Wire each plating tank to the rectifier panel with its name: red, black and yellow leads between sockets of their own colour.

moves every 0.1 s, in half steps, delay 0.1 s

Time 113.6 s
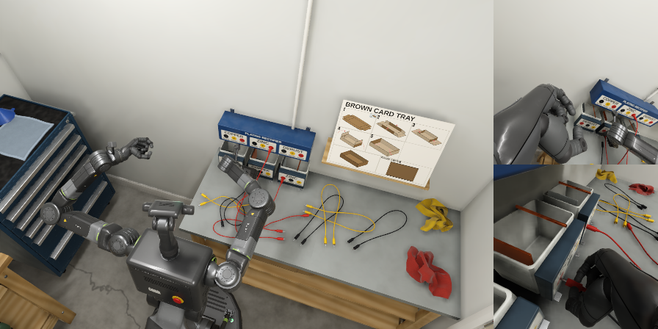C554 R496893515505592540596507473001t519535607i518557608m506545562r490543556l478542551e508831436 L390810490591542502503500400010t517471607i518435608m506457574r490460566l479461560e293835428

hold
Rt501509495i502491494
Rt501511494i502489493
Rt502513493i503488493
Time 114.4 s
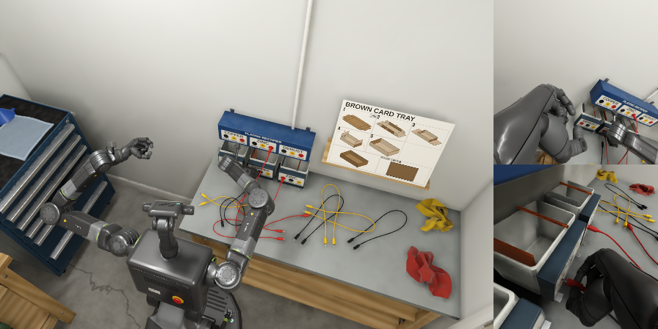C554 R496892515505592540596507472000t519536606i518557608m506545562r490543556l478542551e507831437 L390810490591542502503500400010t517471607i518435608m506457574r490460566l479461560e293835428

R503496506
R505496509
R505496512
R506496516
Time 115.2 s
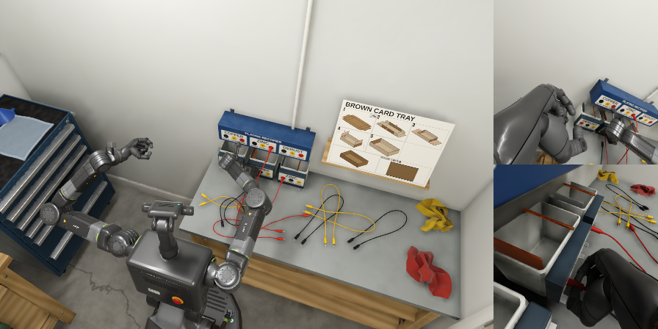C554 R497892518505592539596507472000t517537606i518557608m506545562r490543556l478542551e504832438 L390809489591542502503500400010t517471607i518435608m506457574r490460566l479461560e293835428

hold
R509498516
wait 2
R508498509
R505498503
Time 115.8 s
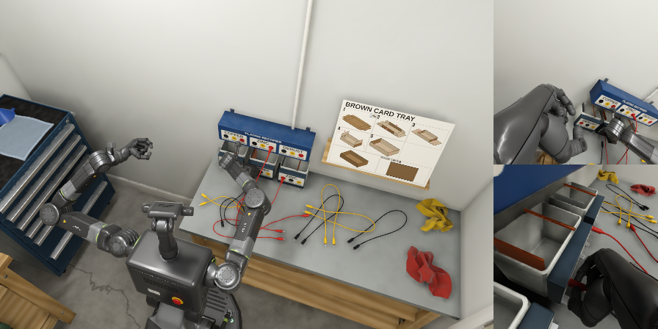C554 R497892519505592540596507472000t516537605i518558608m506545562r490543556l478542551e504832438 L390809489591542503503500400010t517471607i518435608m506457574r490460566l479461560e293835428

R504498499
R502498496
R502498496
hold
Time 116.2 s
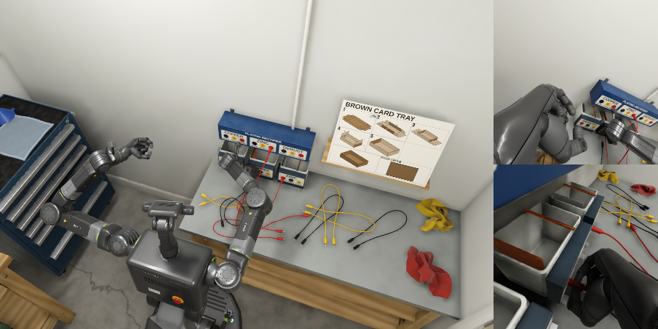C554 R497892518505591540596507472000t517537606i518557608m506545562r490543556l478542551e505832438 L390810490591542502503500400010t517471607i518435608m506457574r490460566l479461560e293835428

hold
Rt503517490i504482489
Rt500506497i501493497
Rt500499500i500500501
Rt500499500i500501500
Rt500499500i500502500
Rt500498499i500502499
Rt500495500i499506499m500499502r500499501l500499501
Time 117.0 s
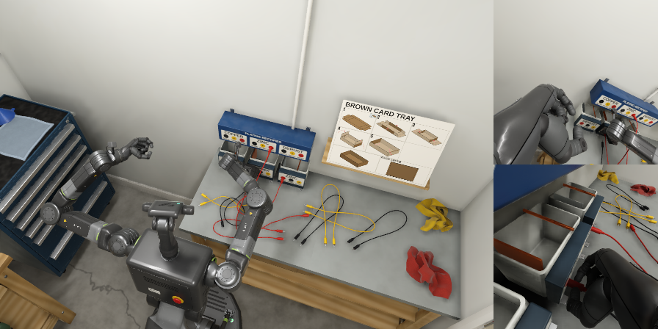C554 R497892518505592540596507472003t517534606i518559609m506545562r490543556l478542551e505832437 L390810490591542502503500400010t517471607i518435608m506457574r490460566l479461560e293835428

Rt500493501i499506499m500499506r500499502
Rt500495501i499504500r500498506l500499504
Rt501499500i500501500m500500506r500499504l501499503
R500494497t501502500m500500506r500497504l501499506
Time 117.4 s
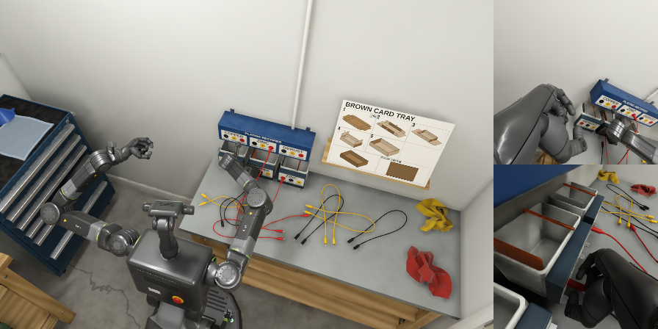C554 R497892518505592540596507472012t517528606i517565608m506544567r490542558l478541552e505832437 L390810490591542502503500400010t517471607i518435608m506457574r490460566l479461560e293835428

R499488493r500498503
R499480487t500501500m500500504r500499503l500499504
R497470479501498499500r500500502l500500502
R492462470503494500500r500500502
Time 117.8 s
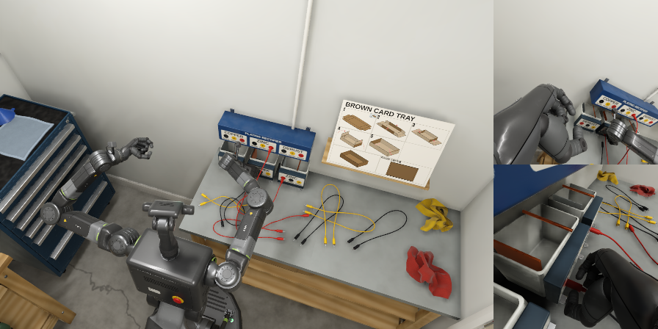C554 R497891517505592540596507472010t518530606i518565608m506544573r490539563l479539558e506831437 L390810490591542502503500400010t517471607i518435608m506457574r490460566l479461560e293835428

R480456451504484499500r500501502
R470452433507472499500
R459448418507464499500
R454444410508458500500
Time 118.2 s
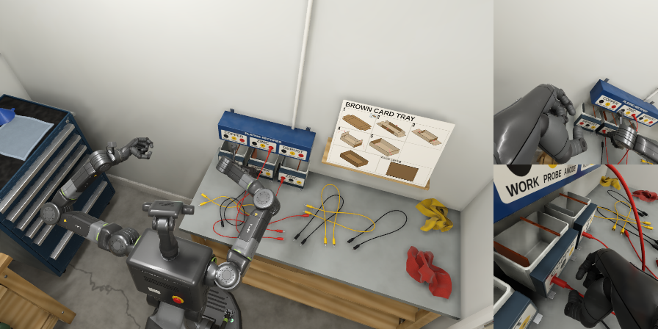C554 R493883509502590543598506482010t517530606i518565608m507544574r490540566l479539559e514824432 L390810490591542502503500400010t517471607i518435608m506457574r490460566l479461560e293835428

R454444407508458500500
R454444407510458502500
R451444407510458502500e546456443
R453444408510458502500
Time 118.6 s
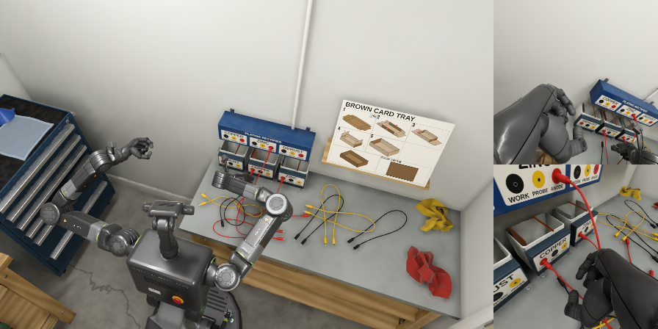C554 R483872492489587548599507510010t517530606i518565608m507544574r490540566l479539559e525815421 L390810490591542502503500400010t517471607i518435608m506457574r490460566l479461560e293836428

R451444407508456503500
R454444410508458503500
R459450418507462505500
R464458430507468505500
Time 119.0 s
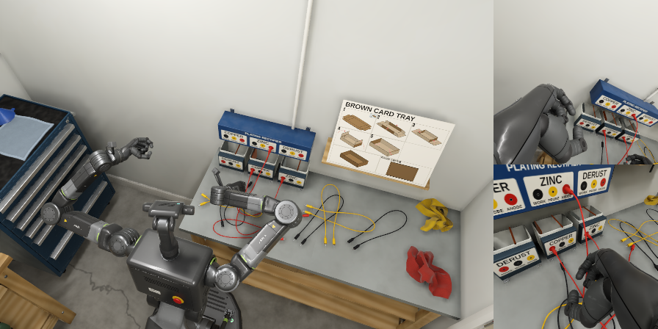C554 R473862474474584548592506538010t517530606i518565608m507544574r490540566l479539559e533809411 L390810490591542502503500400010t517471607i518435608m506457574r490460566l479461560e294836428

R472468447504474504500
R481476464503482503500
R491486481501490501500
R498494491
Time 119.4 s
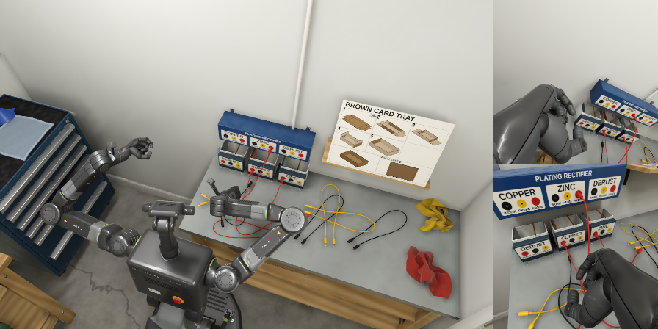C554 R467855463464581546584507554010t517530606i518565608m507544574r490540566l479539559e537807404 L390810490591542502503500400010t517471607i518435608m506457574r490460566l479461560e294836428

hold
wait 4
R504500499
hold
hold
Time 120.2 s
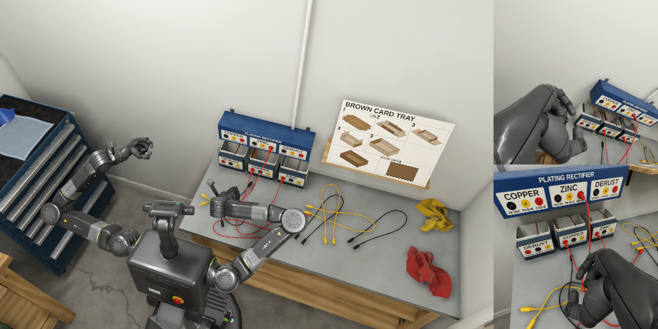C554 R466855462463581545583507556010t517530606i518565608m507544574r490540566l479539559e537807403 L390810490591542502503500400010t517471607i518435608m506457574r490460566l479461560e294836428

hold
R499502499500494500500
R493506501499486499500
R486512505499474499500
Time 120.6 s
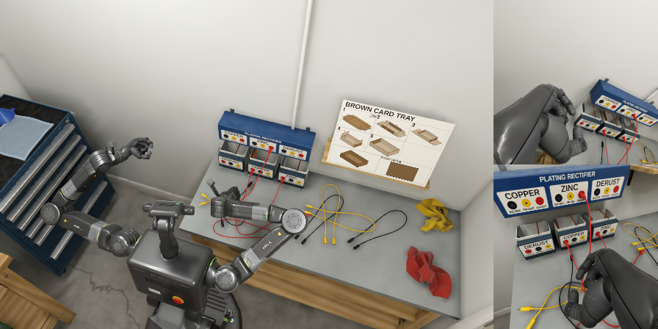C554 R466855462462581544582507558010t517530606i518565608m507544574r490540566l479539559e537807403 L390810490591542502503500400010t517471607i518435608m506457574r490460566l479461560e294836428

R480518507500466497500e512518495
R472526511500456497500e516524494
R467530514500446497500
R464532514499442496500
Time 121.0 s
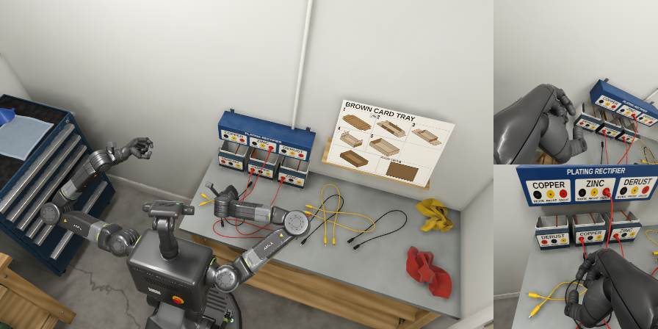C554 R461859464454582533565505576010t517530606i518565608m507544574r490540566l479539559e540810402 L390809490591542502503500400010t517471607i518435608m506457574r490460566l479461560e294836428

R464532514502442496500
R462532515502442496500
R462532515502442496500
R462532515502442496500e498522515
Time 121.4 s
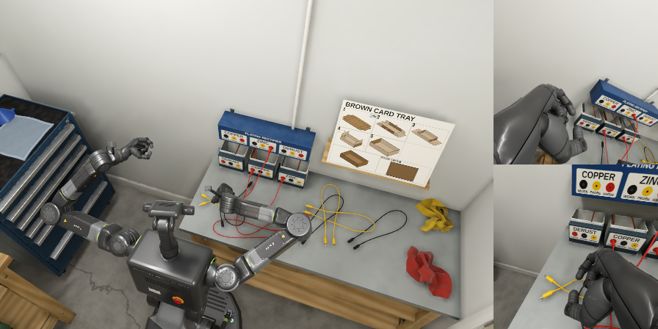C554 R453866466448584514531504595010t517530606i518565608m507544574r490540566l479539559e542818403 L390810490591542502503500400010t517471607i518435608m506457574r490460566l479461560e293836428

R462532515503442497500e493518519
R462534515504440496500e484514527
R462536515504442496500
R461542513504442496500
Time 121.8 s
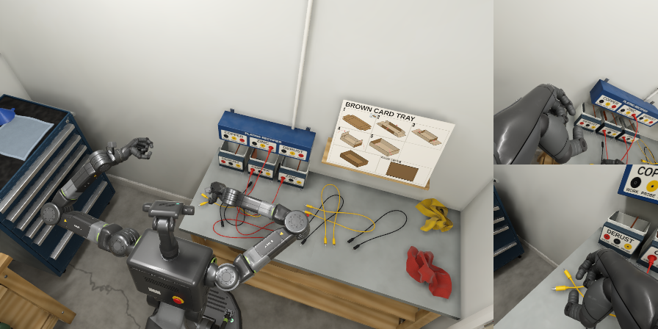C554 R445873469449586494492502600010t517530606i518565608m507544574r490540566l479539559e541822407 L390810490591542502503500400010t517471607i518435608m506457574r490460566l479461560e294836428

R464552514504446499500
R474564510504458499500
R486568505503474500500
R496558498
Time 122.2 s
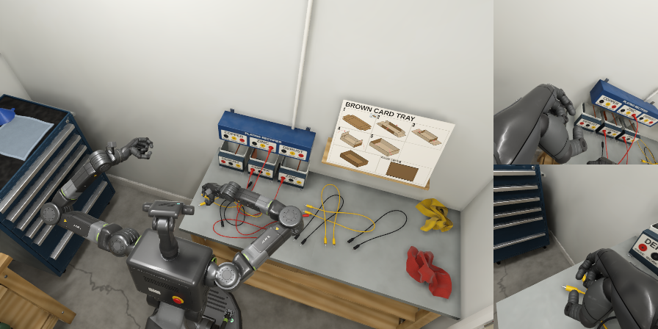C554 R439884471454586480461501592010t517530606i518565608m507544574r490540566l479539559e536829415 L390810490591542502503500400010t517471607i518435608m506457574r490460566l479461560e293836428

R500538497
R502518496
hold
hold
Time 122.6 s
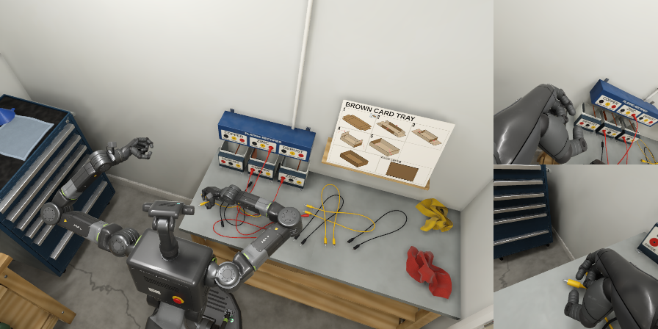C554 R439891471454586479459500591010t517530606i518565608m507544574r490540566l479539559e536834417 L390810490591542502503500400010t517471607i518435608m506457574r490460566l479461560e294836428

hold
R498506504
R494516511501500499500e488502514
R490530519e479510522
R486536523
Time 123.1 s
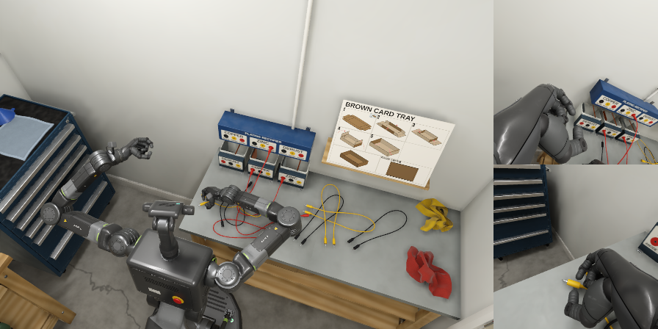C554 R438893472454587479459500591010t517530606i518565608m507544574r490540566l479539559e535835418 L390810490591542502503500400010t517471607i518435608m506457574r490460566l479461560e294836428

R490538519
R494534511
R498524504
R500518500
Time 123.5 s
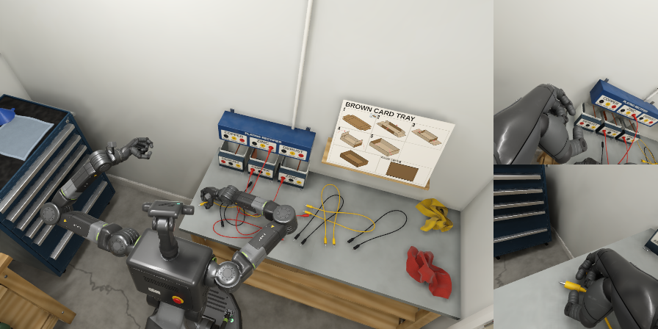C554 R436900476455587479459500591010t517530606i518565608m507544574r490540566l479539559e531839421 L390810490591542502503500400010t517471607i518435608m506457574r490460566l479461560e293835428

R501516499
R500516497
R502516496
hold
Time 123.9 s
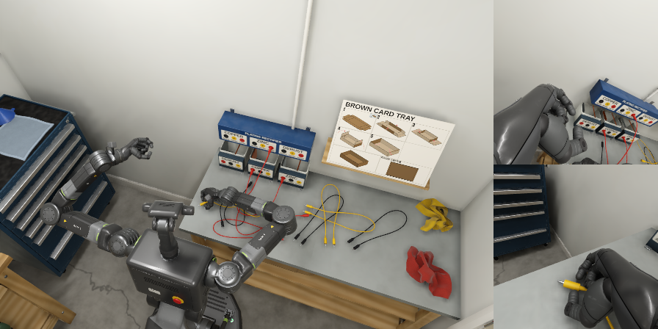C554 R436902477454587481459498591010t517530606i518565608m506543574r490540566l479539559e531840422 L390809489591542502503500400010t517471607i518435608m506457574r490460566l479461560e293835428

hold
Rm500500501
Rt500505500i500495500
hold
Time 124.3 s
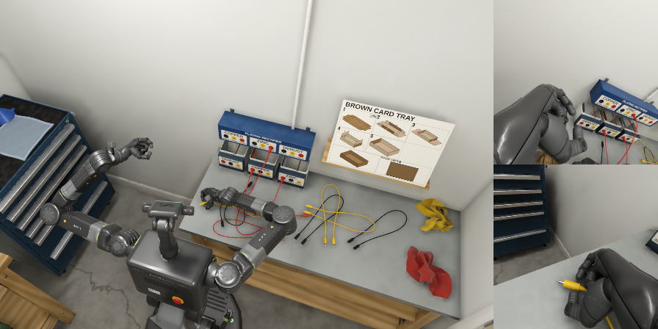C554 R436902477455587482459498591010t517530606i518565608m506543574r490540566l479539559e531840422 L390810489591542502503500400010t517471607i518435608m506457574r490460566l479461560e293836428

Ri501495500
Ri501495500
Ri501495500
Rt500501500i500495500
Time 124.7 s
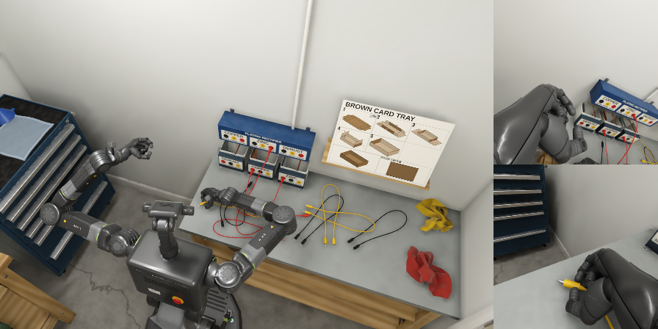C554 R436902477455587482459498591002t517534606i518559608m506543574r490540566l479539559e531840422 L390810489591542502503500400010t517471607i518435608m506457574r490460566l479461560e293836428

Rt500499499i500499499
Rt500503498i500497497m500501499r500500499l500500499
Rt501506497i501494496m500500497r500500497l501500497
Rt501507497m500500497
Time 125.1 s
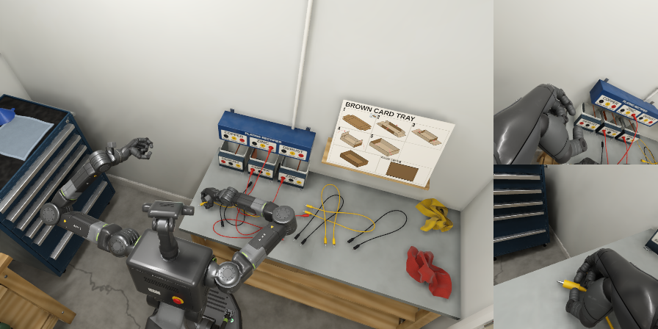C554 R436902477455587482459498591002t517534606i518557608m506543573r490540566l479539559e531840422 L390809489591542502503500400010t517471607i518435608m506457574r490460566l479461560e293836428

R500510494t501508496i502492496m500500497r500500497
R502500493m500500497r500500497l500500498
R501490489m501500497l500500498
R499478484m501500497r500500497l500500498
